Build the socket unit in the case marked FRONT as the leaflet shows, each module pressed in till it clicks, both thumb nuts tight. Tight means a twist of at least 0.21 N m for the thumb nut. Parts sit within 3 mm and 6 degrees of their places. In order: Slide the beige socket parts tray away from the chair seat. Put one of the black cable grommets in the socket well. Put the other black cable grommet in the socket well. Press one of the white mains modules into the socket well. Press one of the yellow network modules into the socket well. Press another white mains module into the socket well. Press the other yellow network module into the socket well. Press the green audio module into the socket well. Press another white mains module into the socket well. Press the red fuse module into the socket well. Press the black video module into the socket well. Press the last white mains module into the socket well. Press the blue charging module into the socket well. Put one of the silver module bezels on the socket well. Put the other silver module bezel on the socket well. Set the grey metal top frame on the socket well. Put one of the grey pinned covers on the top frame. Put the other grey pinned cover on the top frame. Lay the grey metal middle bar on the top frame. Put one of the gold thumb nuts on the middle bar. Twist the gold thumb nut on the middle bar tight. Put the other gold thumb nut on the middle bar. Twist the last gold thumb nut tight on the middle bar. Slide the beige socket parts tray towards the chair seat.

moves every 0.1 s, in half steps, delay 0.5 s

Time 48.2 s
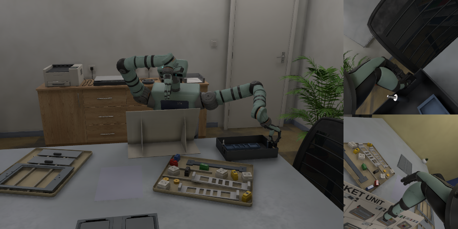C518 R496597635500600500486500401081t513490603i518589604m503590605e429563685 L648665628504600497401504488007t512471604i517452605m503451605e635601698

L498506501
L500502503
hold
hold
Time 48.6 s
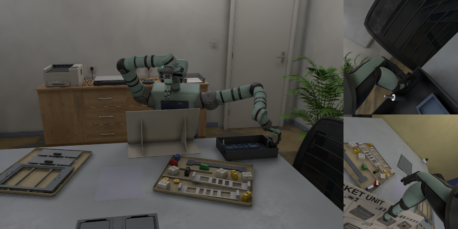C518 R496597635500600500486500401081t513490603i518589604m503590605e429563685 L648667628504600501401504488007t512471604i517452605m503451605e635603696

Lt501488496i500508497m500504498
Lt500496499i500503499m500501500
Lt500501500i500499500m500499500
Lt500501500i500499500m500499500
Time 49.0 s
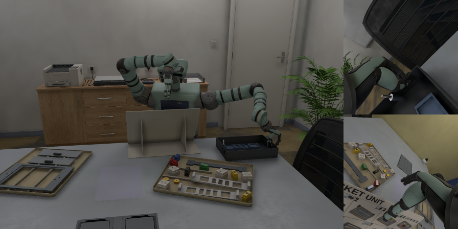C518 R496596636500600500486500401081t513490603i518589604m503590605e429563685 L648668628504600501401504488007t512471604i517452605m503451605e635603696

Lt500502500i500498500m500498500
Lt500502500i500497500m500497500
Lt500504500i500496500m500496500
L497488503
L497454503t501502500i500497500m500497500
L498420501
L498406501i501498500m500498500
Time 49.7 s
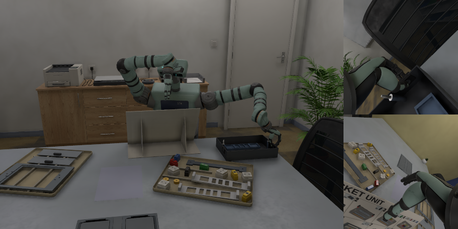C518 R496597635500600500486500401081t513490603i518589604m503590605e429563685 L648669628504600501401504488011t512473604i517450605m503450605e635603696

L500410503
L500444503
L498480501
hold
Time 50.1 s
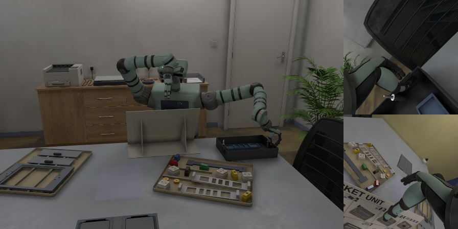C518 R496597635500600500486500401081t513490603i518589604m503590605e429563685 L648665628504600501401504488018t512477604i517446605m503446605e635602697

hold
hold
L493496495500504500500
L484496472497510500500
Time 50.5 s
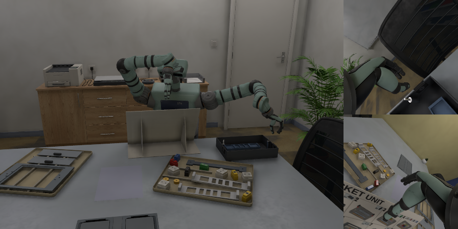C518 R496596636500600500486500401081t513490603i518589604m503590605e429563685 L648648628503600501401503488020t512477604i518444605m503444605e635600699

L468498441497518500500
L449498412497528500500
L429498389496536498500e479542410
L406498375494542500500
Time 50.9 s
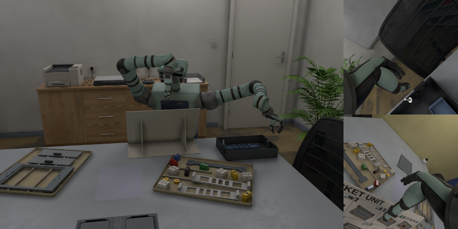C518 R496597635500600500486500401081t513490603i518589604m503590605e429563685 L648648627504600501401504488020t512477604i518444605m503444605e635600699

L381496370494546500500
L361498374494546500500e431558385
L346498381496546501500e414558390
L338502396497544503500e400554399
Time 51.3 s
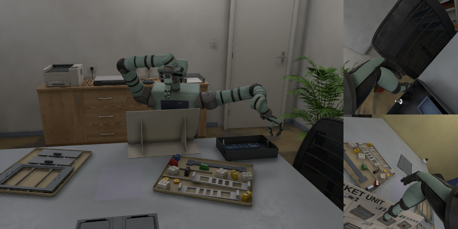C518 R496596636500600500486500401081t513490603i518589604m503590605e429563685 L641648615503600499400503501020t512477604i518444605m503444605e633605689

L336502419498542501500e393548412
L342506441500538500500e392544429
L357506459502534499500e399536447
L381506475503528500500e412528462
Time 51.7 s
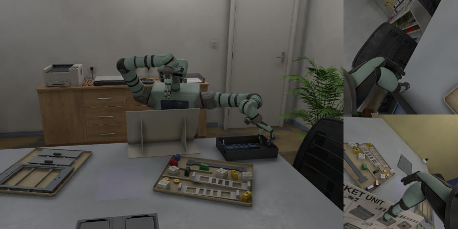C518 R496597635500600500486500401081t513490603i518589604m503590605e429563685 L617648587502600496406503533020t512477604i518444605m503444605e622615666

L409506486503520500500e430520473
L441502495502512499500e453512485
L472500501
L491496502498502501500
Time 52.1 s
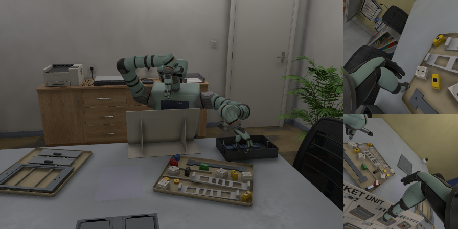C518 R496597635500600500486500401081t513490603i518589604m503590605e429563685 L582650568500600497420501560020t512477604i518444605m503444605e600625647

hold
hold
hold
hold
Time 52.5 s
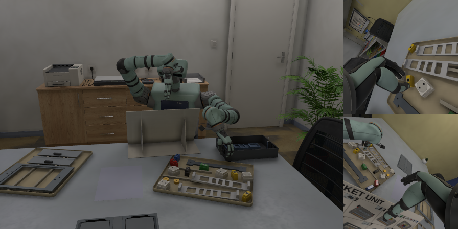C518 R496597635500600500486500401081t513490603i518589604m503590605e429563685 L562652564500600501431500572020t512477604i518444605m503444605e586629641

L500498506
hold
hold
hold
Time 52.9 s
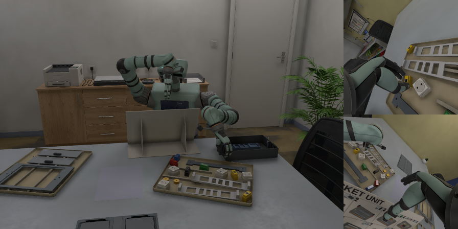C518 R496597635500600500486500401081t513490603i518589604m503590605e429563685 L561652563500600500431500573020t512477604i518444605m503444605e585629641

Lt500501501i500498501m500501499
Lt500509502i499489502m501509493
Lt500521501i497477501m501518479
Lt500529499i495471498m501518466
Lt501526497i496477496m501511466
Lm501501479
Lt500508498m501500490
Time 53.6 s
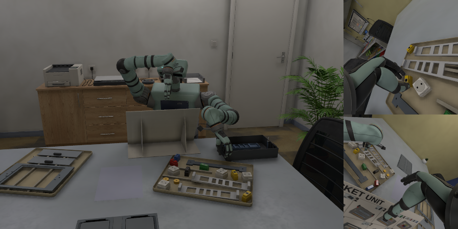C518 R496597635500600500486500401081t513490603i518589604m503590605e429563685 L561652564500600500431500573021t512478605i518443606m503445605e586629641

Li500498500m500500496
hold
hold
L500506506t500498501i499508502
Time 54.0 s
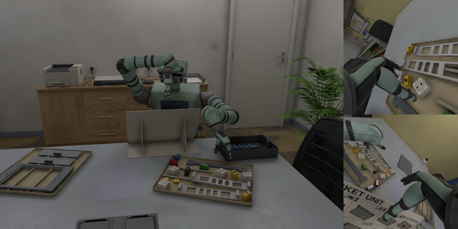C518 R496596635500600500486500401081t513490603i518589604m503590605e429563685 L561652564500600500431500573054t513506605i513414605m505464569e586629641

L500518506t500492501i499512501
L500522503t500488501
L500520503t500488501i500511500
L500520503i500505500
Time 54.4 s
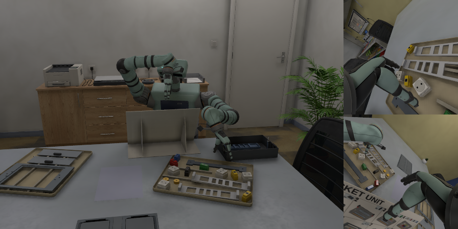C518 R496597635500600500486500401081t513490603i518589604m503590605e429563685 L561652564500600500431500573061t512511603i513411604m505464563e586629641

L500520503t500494499i500506500
L498520504t500496498i500504500
L498522504t500499499i500502500
L500522503t501497500i501507500m500500499
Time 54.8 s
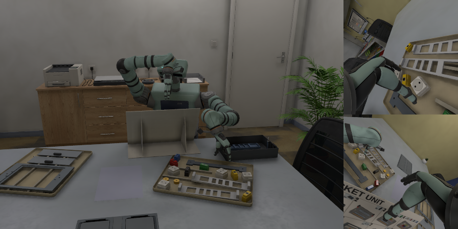C518 R496597635500600500486500401081t513490603i518589604m503590605e429563685 L561656564500600500431500573048t512504604i512423605m505464563e586631641

L500520503t500499500i500501500m501500500
L500524503t500497500i500503500
L498528504i500498500
L500532506t500498500
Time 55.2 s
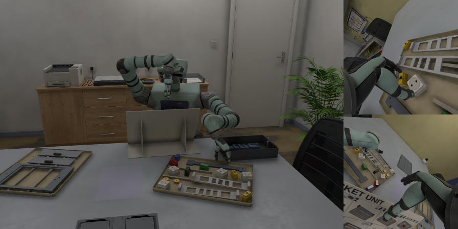C518 R496596635500600500486500401081t513490603i518589604m503590605e429563685 L561662564500600500431500573036t512495604i512429605m505464563e587634642

L500530503m499500500
L500518503500502500500
hold
L498496504
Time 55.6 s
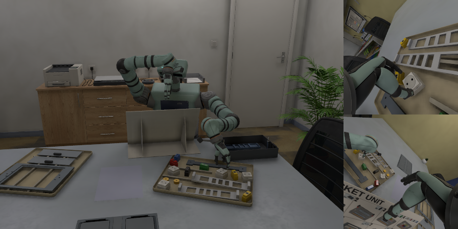C518 R496596635500600500486500401081t513490603i518589604m503590605e429563685 L561668564500600500431500573032t513493604i513432605m506464562e587637643

hold
Lt500497500i500503500
Lt500495500i500505500
L498498501t500495500i500505500
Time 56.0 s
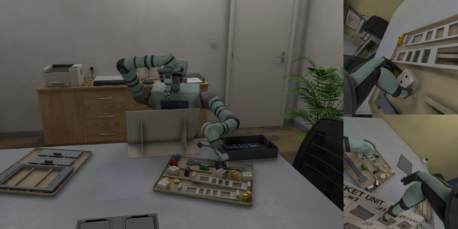C518 R496597635500600500486500401081t513490603i518589604m503590605e429563685 L562674564500600500432500573032t513491604i513431605m505464562e588640643

Lt500495500i500505500
Lt500496500i500505500
Lt500499500i499500500
Lt501487498i502514498m500500499
Lt502472492i503528491m501500497
Lt504461485i506538484
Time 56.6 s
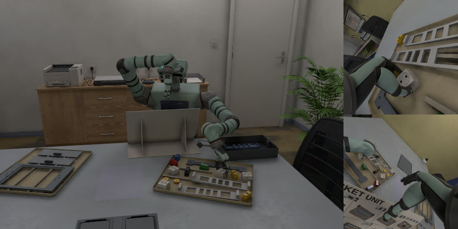C518 R496597635500600500486500401081t513490603i518589604m503590605e429563685 L561674564500600500432500573026t513488604i513435605m505464562e587640643

Lm500500497
L498490504t504461483i507538482m500500497
L498466504
L501436504m500500497
L502408509t503462484
L507396518
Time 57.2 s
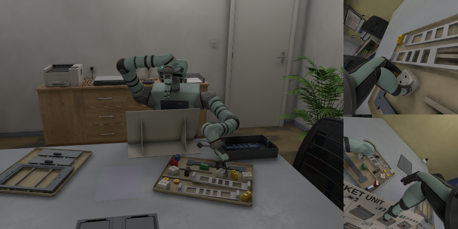C518 R496597635500600500486500401081t513490603i518589604m503590605e429563685 L561674564500600500432500573021t513484604i512438605m505464560e587640643

L523416546500512500500m500500498e543470513
L539446577500526500500e588486535
L551472596502530499500e605500555
L554490604502532499500m500499498
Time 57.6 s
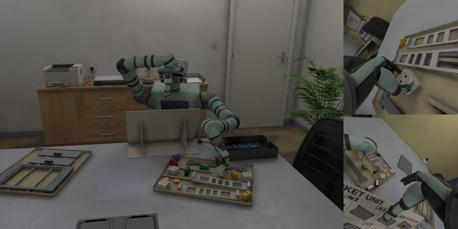C518 R496597635500600500486500401081t513490603i518589604m503590605e429563685 L561667564500600500432500573020t513483604i513438605m505464557e587638643

L554496604503532500500
L554498604503532500500
L556498605503532500500
L554498604504530502500e579466614
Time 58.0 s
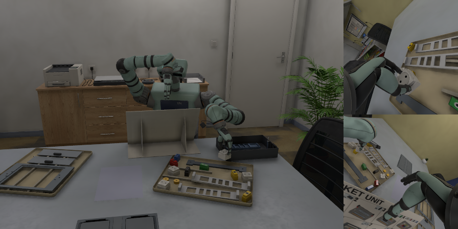C518 R496596635500600500486500401081t513490603i518589604m503590605e429563685 L566650573500600499439501579020t512483604i513438605m505464555e598631647

L547502592506528500500e562458613
L538506578504528499500e543484597
L530516566502524499500e530534575
L523550546t506462484m500499500e516570547
